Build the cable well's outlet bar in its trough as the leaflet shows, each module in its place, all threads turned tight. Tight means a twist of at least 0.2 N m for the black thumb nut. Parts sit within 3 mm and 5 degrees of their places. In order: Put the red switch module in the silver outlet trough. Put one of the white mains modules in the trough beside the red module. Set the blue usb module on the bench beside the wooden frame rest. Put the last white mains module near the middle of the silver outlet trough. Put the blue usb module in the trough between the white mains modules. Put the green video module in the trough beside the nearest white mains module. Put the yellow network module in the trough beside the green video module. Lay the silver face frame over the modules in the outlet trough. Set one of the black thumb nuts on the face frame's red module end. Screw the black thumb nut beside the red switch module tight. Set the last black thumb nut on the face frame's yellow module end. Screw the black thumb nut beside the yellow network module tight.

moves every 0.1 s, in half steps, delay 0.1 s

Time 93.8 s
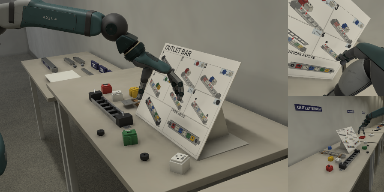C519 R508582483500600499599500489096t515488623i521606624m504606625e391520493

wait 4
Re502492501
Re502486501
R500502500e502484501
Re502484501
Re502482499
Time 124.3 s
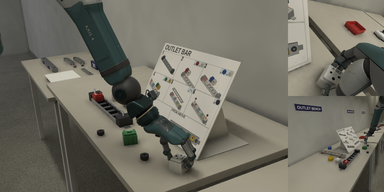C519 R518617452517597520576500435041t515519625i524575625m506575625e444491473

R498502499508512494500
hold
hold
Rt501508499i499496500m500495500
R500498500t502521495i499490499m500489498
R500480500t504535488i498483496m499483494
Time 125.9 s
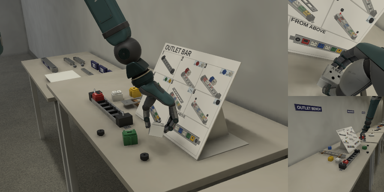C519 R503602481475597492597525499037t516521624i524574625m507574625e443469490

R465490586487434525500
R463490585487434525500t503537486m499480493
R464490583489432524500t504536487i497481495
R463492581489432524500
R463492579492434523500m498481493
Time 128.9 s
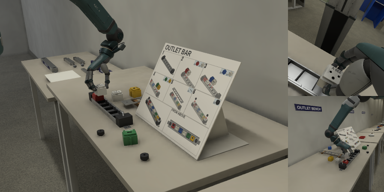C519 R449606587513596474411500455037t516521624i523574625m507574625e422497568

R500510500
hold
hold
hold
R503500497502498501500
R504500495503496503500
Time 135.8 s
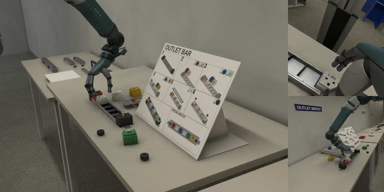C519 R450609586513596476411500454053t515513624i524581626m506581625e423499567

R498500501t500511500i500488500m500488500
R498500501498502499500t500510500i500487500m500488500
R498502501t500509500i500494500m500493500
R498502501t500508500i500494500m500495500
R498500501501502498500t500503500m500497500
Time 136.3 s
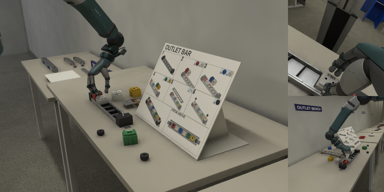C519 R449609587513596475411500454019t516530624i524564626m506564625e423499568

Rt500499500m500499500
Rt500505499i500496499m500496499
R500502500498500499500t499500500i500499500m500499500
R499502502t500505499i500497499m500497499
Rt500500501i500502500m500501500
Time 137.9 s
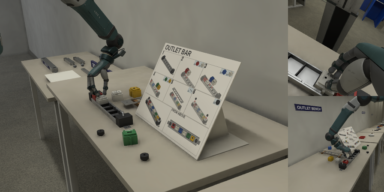C519 R449610587514596474411501455014t515532625i524562625m506560624e422501568

R502516501m500502501
R501520502m500502502
R499500502
Rm500503504
Rm500503504
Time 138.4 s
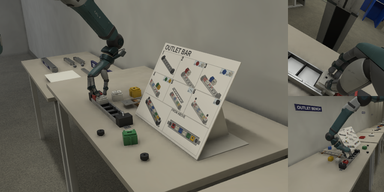C519 R449610587513596474411500455014t515532625i524562625m506561624e423501568

Rm500503503
R499504502
hold
R499492504t500489500i500511500m500517502
R498470506500498500500t500480500i500520500m500528500
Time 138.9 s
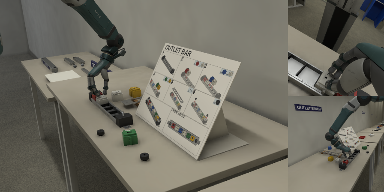C519 R449609587514596474411501455018t515530625i524564625m506564627e423500568

R497452510501496502500
R494446513501492502500i500510500m500508498
R494458513501494502500m500498499
R498480508m500495500
hold
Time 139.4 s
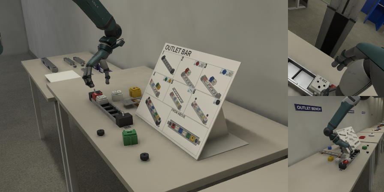C519 R448599590513596476413500451054t515512625i524581626m506583625e421492568

hold
hold
R489492488
R474484474500498500500
R455472454
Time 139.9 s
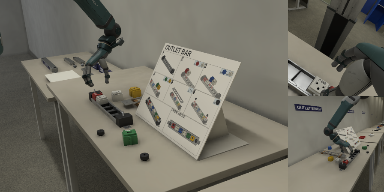C519 R446598587513596476413500451054t515512625i524581626m506581626e420487568

R442462440500498500500
R431454428500498500500
R426454425
R429456426499498502500
R437460435499498502500
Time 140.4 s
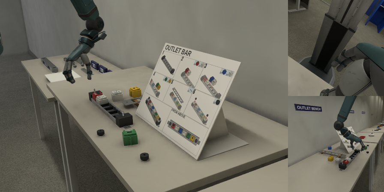C519 R429587570514596477414500449054t515512625i524581626m506581626e414463563

R452468449
R469478464498500501500
R485490481
hold
R500500500
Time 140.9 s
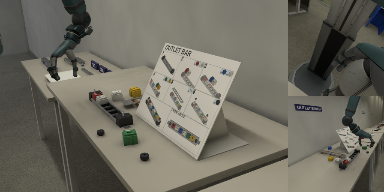C519 R421583562514596476414500449054t515512625i524581626m506581626e410455560

hold
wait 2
B500500496
B500500485
B500500469
R502500499 B500500453
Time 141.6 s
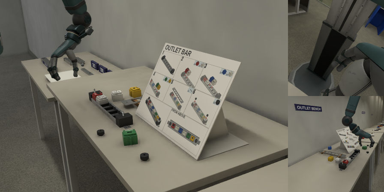C519 R423582560513596476413499451054t515512625i524581626m506581626e413455558

B500500440
R503500496 B500500432
B500500427
B500500427
B500500431
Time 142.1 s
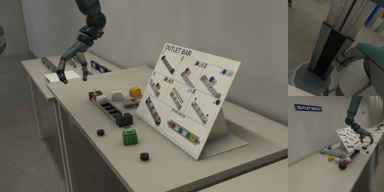C519 R437583540506596473403499475054t515512625i524581626m506581626e426455541

B500500440
B500500452
B500500467
R498500502 B500500483
R499500504 B504500499
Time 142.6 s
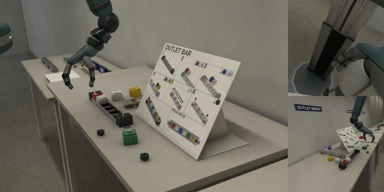C519 R442583527502596473401499490054t515512625i524581626m506581626e431455529

B513500511
B525500521
B538501530
B548502539
R502500502 B556502545
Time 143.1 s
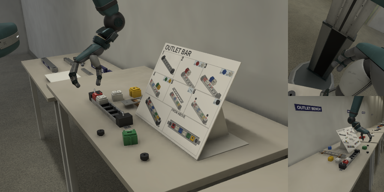C519 R454583535505596473402499482054t515512625i524581626m506581626e443455537

B563503549
B567503553
B568503554
B567503552
B564503550
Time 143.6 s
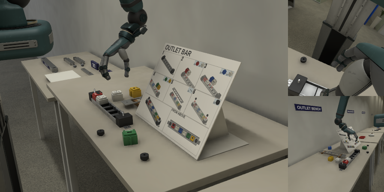C519 R476583556509596474406499466054t515512625i524581626m506581626e467455558

B558503546
B550502539
B541502532
B530501522
B517501513
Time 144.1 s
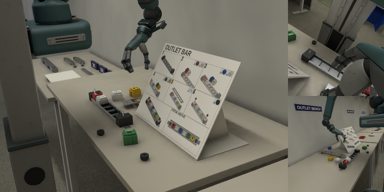C519 R493583578513596475412499452054t515512625i524581626m506581626e482455577

hold
hold
hold
hold
hold
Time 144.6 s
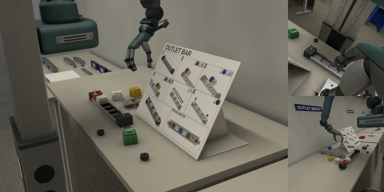C519 R494582579513596476413499451054t515512625i524581626m506581626e483455577

hold
hold
B500500500 E501505
E505521
E510541
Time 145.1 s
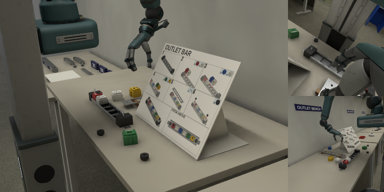C519 R494582580513596476413499451054t515512625i524581626m506581626e483455577

E512549
E509539
hold
hold
hold
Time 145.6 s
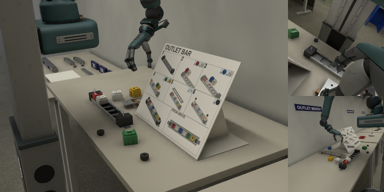C519 R494582580513596476413499451054t515512625i524581626m506581626e483455577

hold
hold
hold
R517502499500516485500t500495500i500505500m500505500
R535504500501534471500
R552506499501548463500
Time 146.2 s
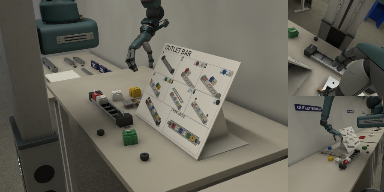C519 R498583580519595474408508461061t515509625i524585626m506585626e484454576

R559508499504556459500
R560510502505560457500
R560508502507562458500
R560508504508562461500
R562508502507562464500
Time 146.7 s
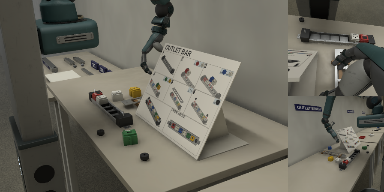C519 R514585579536586462410543513063t515507625i524586626m506586626e489452569

R562508502509564465500
R564508503512564466500
R564506503514566469500
R565506501515566471500
R565506501517564472500
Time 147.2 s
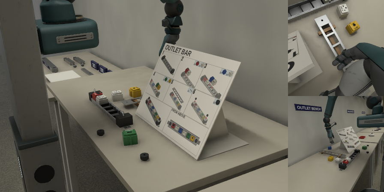C519 R530587579533580450448560561063t515507625i524586626m506586626e493453564

R565506499519564472500
R565506499521566473500
R565506499524566476500
R567506500526564477500
R568506498528564477500
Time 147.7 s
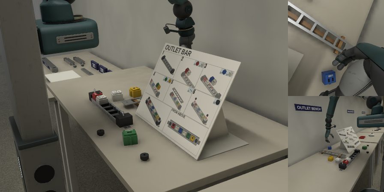C519 R547588579520584449506550586063t515507625i524586626m506586626e498454558

R566510497530562478500
R562518496531558480500
R547536496526544485500
R530554499518528489500
R515566500510514495500
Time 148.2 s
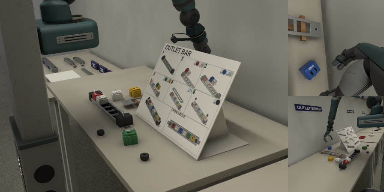C519 R561596579513592463551526582063t515507625i524586626m506586626e505461555

R504570499503504497500
R498564499
R498550499
R498528501
hold
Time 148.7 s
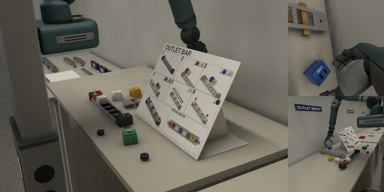C519 R561610579514592464553524581063t515507625i524586626m506586626e509473557

hold
R500500500
R500502500
R495512503
R490522505500498500500
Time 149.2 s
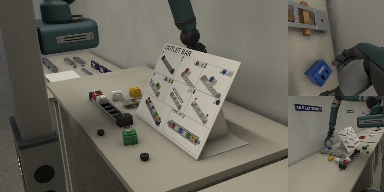C519 R561611580514592464552524582063t515507625i524586626m506586626e509474558

R488528507
R490528505500498500500
R491528503500498500500
R495524503
R497514503
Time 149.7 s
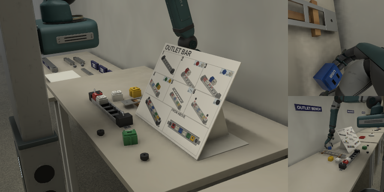C519 R559618581515592464551524583063t515507625i524585626m506586626e511479560

hold
Ri500501500
hold
Rt500506500i500495500m500494500
Rt500512500i500489500m500488500
Ri500489500m500488500
Rt500511500i500488500m500487500
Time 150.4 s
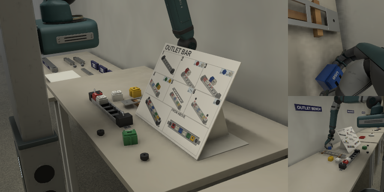C519 R558618581515592464551524583049t515514625i523578626m506578626e511480560

Rt500499500i500497500m500495500
Rt500503499i500499499m500500499
Rt501509498i500499499m500500498
Rt501512498i500497499m500498498
hold
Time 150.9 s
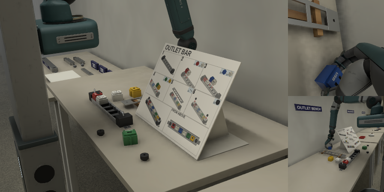C519 R558618581515592464551524583043t515517624i524576625m506575625e511480560

Rt500510499i499493499m500494499
hold
hold
Rt501510499
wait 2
R500496500
R501488498
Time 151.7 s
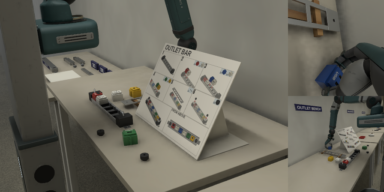C519 R558618581515592464551524583042t515517624i523575625m507574625e511480560

R503478497
R507470496
R510466495500502500500
R510466495
R496472507500498500500
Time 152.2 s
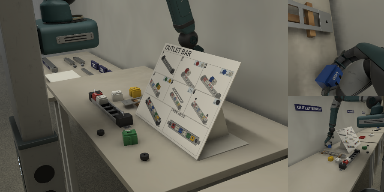C519 R560610580515592464552524582042t515517624i523575625m507574625e509474558

R479478527500494500500
R458478548500488500500
R445474565500482500500
R435474574500478500500
R430476577500478500500
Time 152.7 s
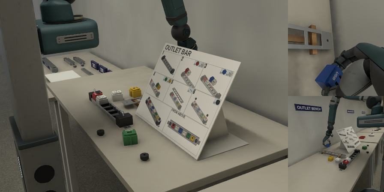C519 R550605593519592466541524588042t515517624i523575625m507574625e502467565

R426482578499478502500
R422488578499476502500
R420496578500476500500
R416504575500476500500
R416516570500478500500
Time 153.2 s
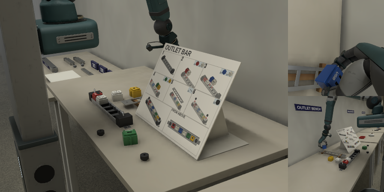C519 R530602612526592470522524594042t515517624i523575625m507574625e491464577

R416528564500478500500
R420538557500480500500
R428544549500482500500
R452544533500488500500
R473540519500494500500
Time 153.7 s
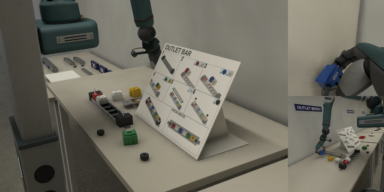C519 R513612625530592475506525597042t515517624i523575625m507574625e483472588

R489532509
R495522503
R498516501
R498512499
R498506499
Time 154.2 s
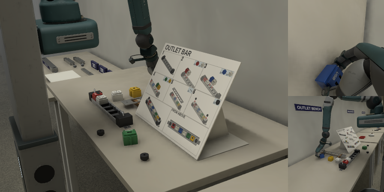C519 R511618626530592475505524597042t515517624i523575625m507574625e483477590

hold
hold
R500500500t502508499i500495500m499496499
R500502500t502507499
Rt501506499i500496499m500497499
R500502500t500505499i500496499
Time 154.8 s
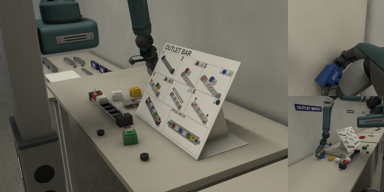C519 R511618626530592475505524597042t516517624i524575626m506574625e483477590

Ri500497500m500498500
Rt500505500
Rm500499500
R500500500500500500500t500505500
Rt500504500i500498500
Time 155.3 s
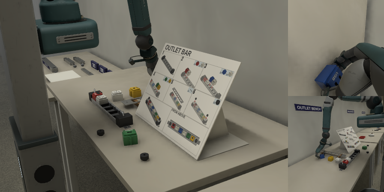C519 R511618626530592476505524597043t516516625i524575626m506574625e483477590

Rt500501500i500499500m500499500
Rt500499500i500501500m500501500
R501498498t500497500i500504500m500503500
Rt500495500i500506500m500506500
R502496501t500490500i500512500m500512500
R502494501t500494500i500509500m500510500
